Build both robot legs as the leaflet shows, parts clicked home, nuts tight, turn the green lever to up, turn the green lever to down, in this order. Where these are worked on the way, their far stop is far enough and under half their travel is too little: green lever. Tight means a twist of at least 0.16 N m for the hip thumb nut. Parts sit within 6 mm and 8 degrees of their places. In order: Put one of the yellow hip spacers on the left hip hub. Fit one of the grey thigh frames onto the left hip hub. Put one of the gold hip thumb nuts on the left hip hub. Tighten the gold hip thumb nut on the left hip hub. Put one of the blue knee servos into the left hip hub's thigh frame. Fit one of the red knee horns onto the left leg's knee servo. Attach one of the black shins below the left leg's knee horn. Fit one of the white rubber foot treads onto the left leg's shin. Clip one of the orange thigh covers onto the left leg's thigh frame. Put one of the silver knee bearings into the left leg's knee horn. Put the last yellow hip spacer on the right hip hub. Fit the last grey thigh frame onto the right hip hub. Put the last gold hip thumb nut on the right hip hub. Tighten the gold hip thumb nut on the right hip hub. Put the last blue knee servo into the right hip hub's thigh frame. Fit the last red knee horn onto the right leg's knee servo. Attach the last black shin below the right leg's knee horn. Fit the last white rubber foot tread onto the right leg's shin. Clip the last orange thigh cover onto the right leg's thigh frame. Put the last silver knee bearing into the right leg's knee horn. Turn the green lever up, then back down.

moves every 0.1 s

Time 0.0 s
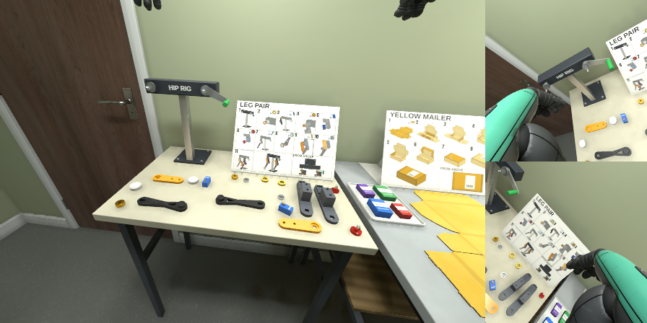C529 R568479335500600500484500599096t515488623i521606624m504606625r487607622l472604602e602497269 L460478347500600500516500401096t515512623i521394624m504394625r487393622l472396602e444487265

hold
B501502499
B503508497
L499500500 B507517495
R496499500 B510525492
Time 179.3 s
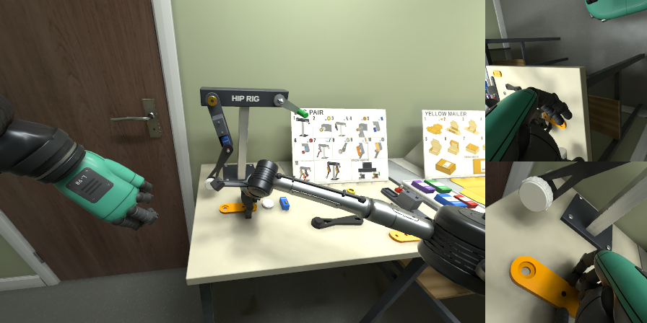C529 R507605361500600500488500599018t517523607i518568608m506544566r490540559l479540554e587557297 L449564321490571570419454535053t515487624i524419626m507420625r490459566l479461560e379525239

R500500500m500500497r500501498l500501498
R500494500
R500487499502498500500
R498474497508491500500m500501499r500501499l500501499
R495461494516482500500
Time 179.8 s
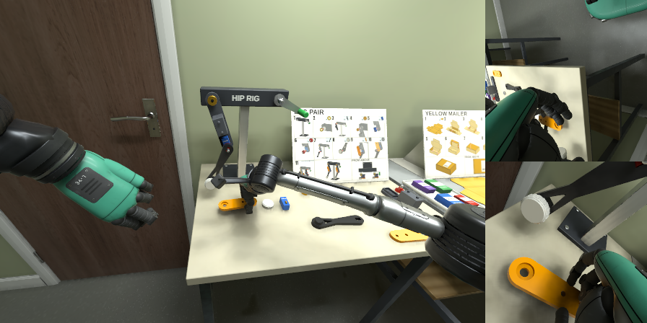C529 R507597360500600508478492597018t517523607i518568608m506544563r490541557l478541552e589555296 L449564321490571570419454535053t515487624i524419626m507420625r490459566l479461560e380525239

R494454493521476499500
R493455492523473497500t502514495r499501499e524486488
R492457492524473495500
R491459492524473492500
R490461493525475490500
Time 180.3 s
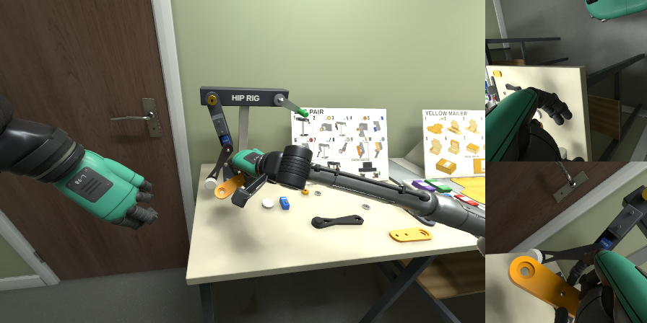C529 R502572358494587549434460563018t518523607i518568608m506545563r490542556l478541551e600548290 L449563320490571570419454535053t515487624i524419626m507420625r490459566l479461560e379525239

R490463494526476488500
R490466495525478486500
R490467496526479484500e504484497
R489469497526481482500e502482499
R490471497526483481500e499482500
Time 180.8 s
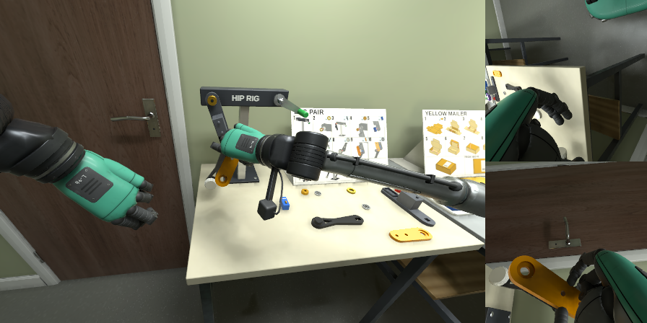C529 R496553357490556582406467511018t518523607i518568608m506545563r490542556l478541551e604541288 L449563321490571570419454535053t515487624i524419626m507420625r490459566l479461560e379525239

R490475499526486480500
R490477501527488478500
R489482503527490477500
R489486506527493477500
R491492509524495478500
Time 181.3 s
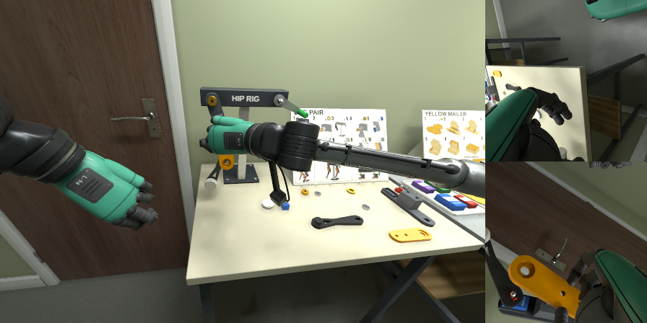C529 R490542360487514598402511486018t518523607i518568608m506545563r490542556l478541551e601533290 L449564321490571570419454535053t515487624i524419626m507420625r490459566l479461560e380525239

R493499510520497481500
R495504510514499488500
R497508510506500495500
R499506507501500498500
hold
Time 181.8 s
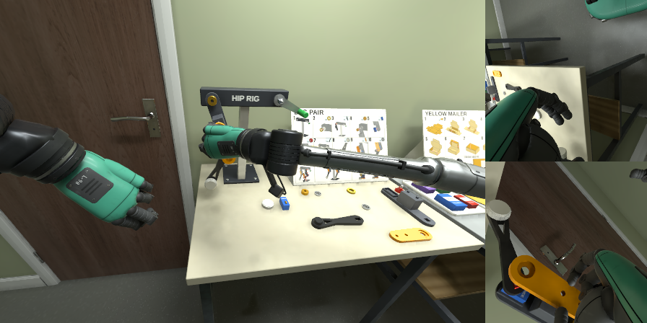C529 R488544365487500599405529487018t518523607i518568608m506545563r490542556l478541551e597533293 L449564321490571570419454535053t515487624i524419626m507420625r490459566l479461560e380525239

hold
hold
hold
R500498507501500501500
R499497514502499501500
R499498514
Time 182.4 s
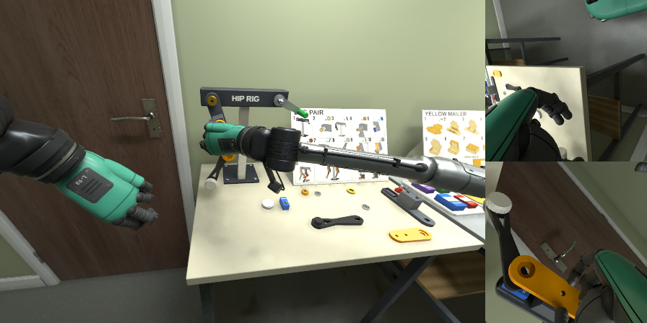C529 R488543368486499599405528487018t518523607i518568608m506545563r490542556l478541551e596533293 L449564321490571570419454535053t515487624i524419626m507420625r490459566l479461560e379525239

R499499510
R499499505
Re499496500
hold
R500499499
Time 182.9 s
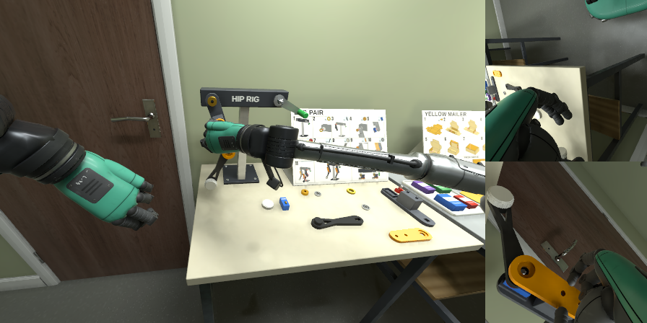C529 R488543370486499599405528487018t518523607i518568608m506545563r490542556l478541551e595532294 L449564321490571570419454535053t515487624i524419626m507420625r490459566l479461560e379525239

hold
hold
R500499501
R500499502
R500499502
R500499503
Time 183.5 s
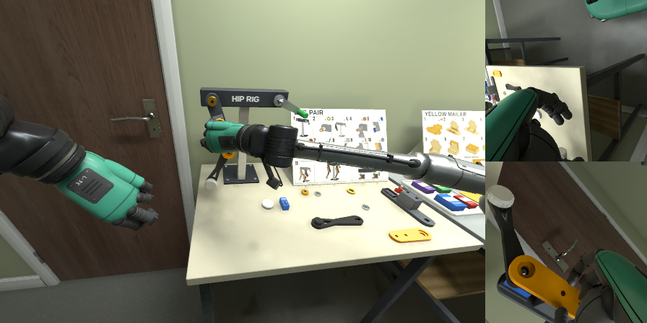C529 R488543371486499599405528487018t518523607i518568608m506545563r490542556l478541551e594532294 L449564321490571570419454535053t515487624i524419626m507420625r490459566l479461560e379525239

R500499503
R500500502
R499500502
R499500502
R500500502
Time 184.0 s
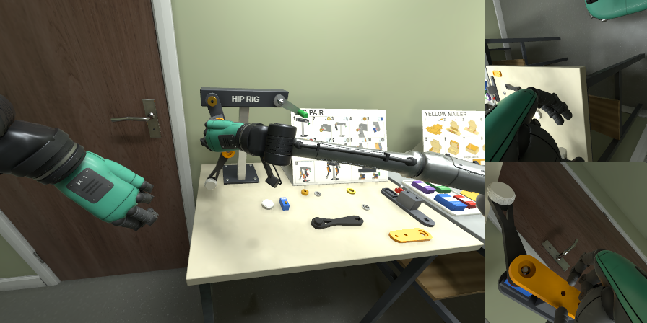C529 R487543373486499599405528487018t518523607i518568608m506545563r490542556l478541551e594532295 L449564321490571570419454535053t515487624i524419626m507420625r490459566l479461560e379525239

R500500503
R500500504
R500500505
R500499506
R501500500500500500500
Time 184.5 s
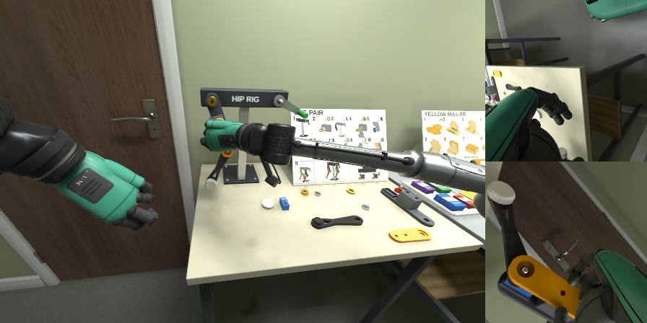C529 R487543374485499599405528486018t518523607i518568608m506545563r490542556l478541551e593532295 L449564321490571570419454535053t515487624i524419626m507420625r490459566l479461560e379525239

R501500499
hold
hold
hold
hold
R501500499
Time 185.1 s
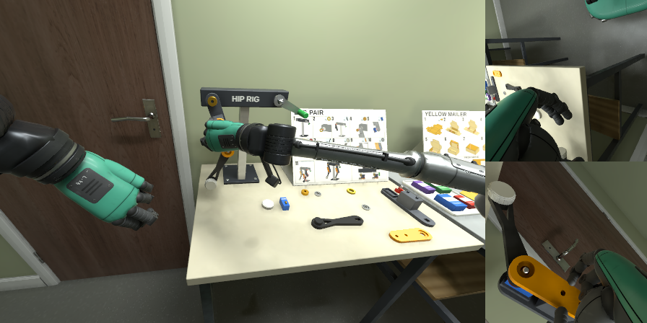C529 R487543373485499599405528486018t518523607i518568608m506545563r490542556l478541551e594532295 L449564321490571570419454535053t515487624i524419626m507420625r490459566l479461560e380525239

R501502499
hold
hold
hold
R501500500t501507498i500492497
